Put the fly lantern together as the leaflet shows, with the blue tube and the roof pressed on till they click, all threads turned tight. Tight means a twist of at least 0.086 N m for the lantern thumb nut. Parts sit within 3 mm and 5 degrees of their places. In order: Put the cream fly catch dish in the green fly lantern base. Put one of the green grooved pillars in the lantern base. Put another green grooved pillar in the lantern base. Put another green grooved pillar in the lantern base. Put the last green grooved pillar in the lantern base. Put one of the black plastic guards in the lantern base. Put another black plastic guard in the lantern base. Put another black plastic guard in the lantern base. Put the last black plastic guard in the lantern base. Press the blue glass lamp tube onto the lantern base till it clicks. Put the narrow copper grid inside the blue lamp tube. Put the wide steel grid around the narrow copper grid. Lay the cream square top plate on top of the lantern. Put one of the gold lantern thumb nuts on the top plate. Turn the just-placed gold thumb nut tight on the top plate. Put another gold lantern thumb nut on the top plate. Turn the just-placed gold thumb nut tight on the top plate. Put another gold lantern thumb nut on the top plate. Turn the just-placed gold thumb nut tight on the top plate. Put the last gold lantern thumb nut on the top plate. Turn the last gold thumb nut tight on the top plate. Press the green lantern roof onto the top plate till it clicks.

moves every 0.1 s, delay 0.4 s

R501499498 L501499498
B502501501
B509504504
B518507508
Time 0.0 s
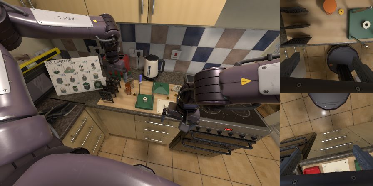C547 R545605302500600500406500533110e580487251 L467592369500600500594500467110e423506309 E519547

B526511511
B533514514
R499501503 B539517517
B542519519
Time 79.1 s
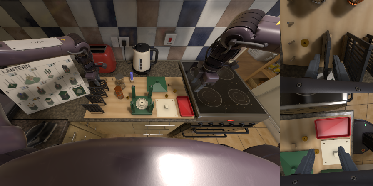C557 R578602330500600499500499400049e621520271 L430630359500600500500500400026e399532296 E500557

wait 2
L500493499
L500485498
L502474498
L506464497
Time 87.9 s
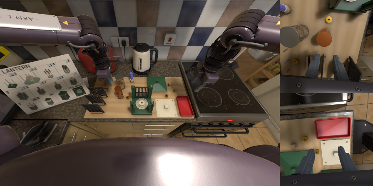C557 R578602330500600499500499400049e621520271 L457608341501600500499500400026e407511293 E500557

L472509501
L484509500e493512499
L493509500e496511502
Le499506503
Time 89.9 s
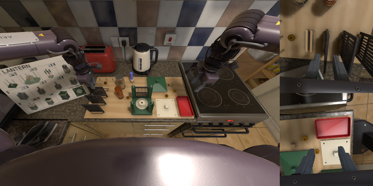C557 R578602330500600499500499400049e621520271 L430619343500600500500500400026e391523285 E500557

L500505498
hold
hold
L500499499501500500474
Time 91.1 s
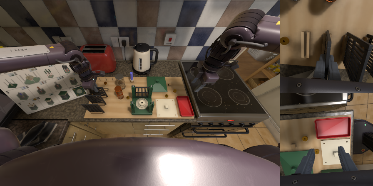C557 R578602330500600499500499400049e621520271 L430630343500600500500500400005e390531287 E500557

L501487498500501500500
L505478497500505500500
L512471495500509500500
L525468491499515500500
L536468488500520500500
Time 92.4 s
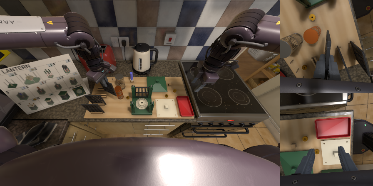C557 R578602330500600499500499400049e621520271 L457604335500600501450500414005e399516289 E500557

L543473486500522500500e533481503
L544474487499522500500e534484503
L545479490499522499500e537487503
L547484492500522499500
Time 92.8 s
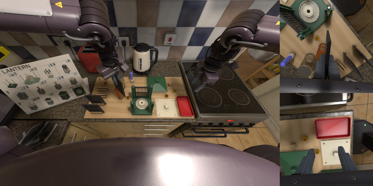C557 R578602330500600499500499400049e621519271 L476592329500600501423500436005e412504291 E500557

L549490496501522499500
L548497499500521500500
L540503500500518500500
L530506501501514499500
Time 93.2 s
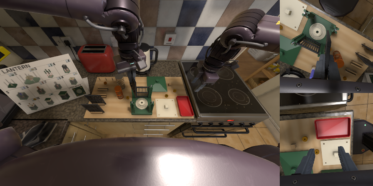C557 R578602330500600499500499400049e620519271 L496581324500600500406500465005e427496292 E500557

L516508500500508499500
L505509499500504499500
L500506499
hold
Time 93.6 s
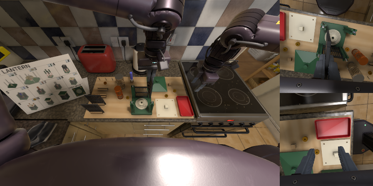C557 R578602330500600499500499400049e620519271 L516581324499600500400499495005e445494293 E500557

hold
hold
L499504498
L499510499
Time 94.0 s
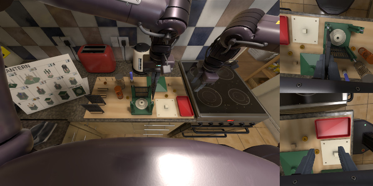C557 R578602330500600499500499400049e620519271 L520584324500600500400500501005e450496295 E500557

L498512499
L498510499
L499506499
hold
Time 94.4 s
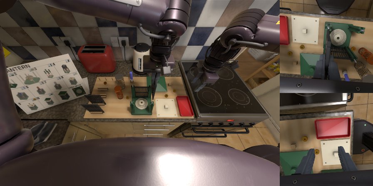C557 R578602330500600499500499400049e620519271 L520585324500600500400500501005e450496295 E500557

L499499498
hold
hold
hold
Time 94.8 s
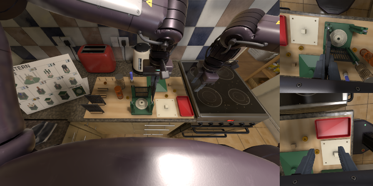C557 R578602330500600499500499400049e620519271 L520589324500600500400500501005e450498297 E500557

L498499499
L497499499
hold
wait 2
L499500499500500501500
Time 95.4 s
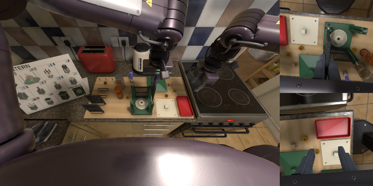C557 R578602330500600499500499400049e620519271 L520589324500600500400500501005e450498297 E500557

L499502499
L500504499
L499505498e503500500
L498504498
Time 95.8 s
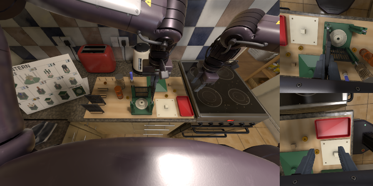C557 R578602330500600499500499400049e620519271 L519589324500600500400500501005e450498297 E500557

L498503499
L499502499
hold
hold
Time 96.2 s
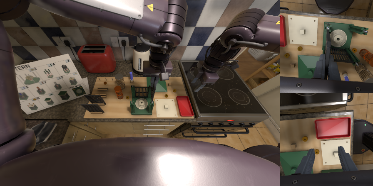C557 R578602330500600499500499400049e620519271 L519591324499600500400499501005e451499297 E500557

hold
L498506498
L498514499
L499525499
L499535499
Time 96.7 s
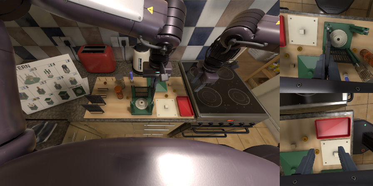C557 R578602330500600499500499400049e620519271 L519592324499600500400499501005e451499297 E500557

L499542499
L499542499
L499537498
L498529498
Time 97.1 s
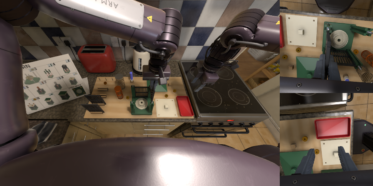C557 R578602330500600499500499400049e620519272 L519599325499600500400499500005e452502300 E500557

L498519498
L499511499501500500513
L499504499
hold
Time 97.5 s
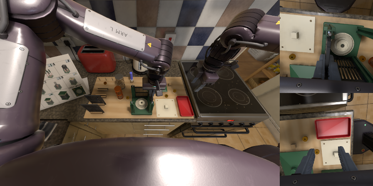C557 R578602330500600499500499400049e620519271 L519617324499600500400499500005e455512305 E500557

hold
hold
hold
hold
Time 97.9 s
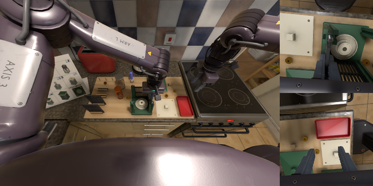C557 R578602330500600499500499400049e620519271 L519623324499600501400499501006e456515307 E500557

L499494499e501496498
L499487499e500492496
L499478499e497488494
L497472499500499500508e494486493
L491473499500495500500e489487494
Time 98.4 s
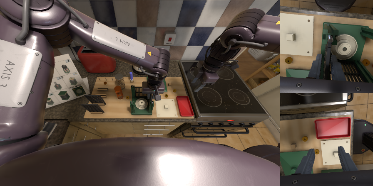C557 R578602330500600499500499400049e620519271 L519623324499600501400499501018e456515307 E500557

L483479499500490500500
L468488500499484500500
L455495500499479500500
L449500501500476500500
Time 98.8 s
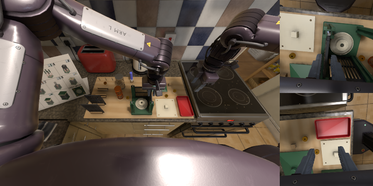C557 R578602330500600499500499400049e620519271 L519613324499600501400499499018e454510304 E500557

L448502500500475500500e456503495
L448503500500475500500e457503491
L448502500500475500500e458505488
L449502500500475500500e458507486
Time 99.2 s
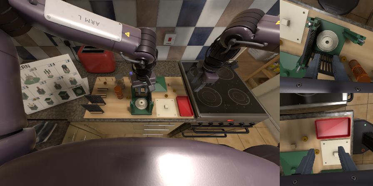C557 R578602330500600499500499400049e620519271 L503608325499600500404499472026e440507303 E500557

L449502501500475500500e460508484
L447503501500475500500e461509481
L447503501500475500500e463510478
L447502500500475501500
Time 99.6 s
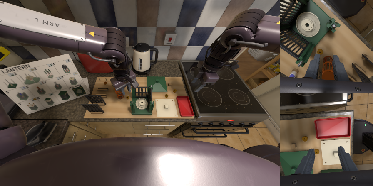C557 R578602330500600499500499400049e620520271 L481610326500600500422500438026e420509299 E500557

L448501500500475501500
L450502500500475500500
L452503501500476500500e476512477
L459505501500480501500
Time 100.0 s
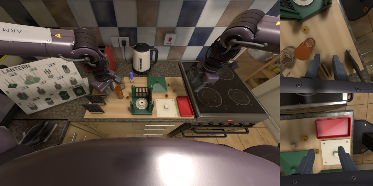C557 R578602330500600499500499400049e621519271 L458611327501600500452500413026e402513290 E500557

L469507500500485501500
L482509500500491500500
L493509499500495500500
L498505499
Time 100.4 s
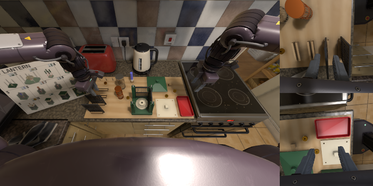C557 R578602330500600499500499400049e621520271 L437613328501600500487500401026e388519278 E500557

L500501499
hold
hold
hold
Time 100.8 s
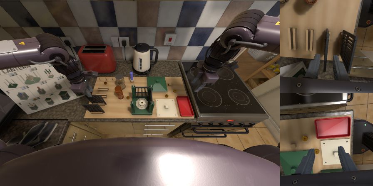C557 R578603330500600499500499400049e621520271 L430617328501600500500500400026e384523274 E500557

hold
L501499499
L502499499
hold
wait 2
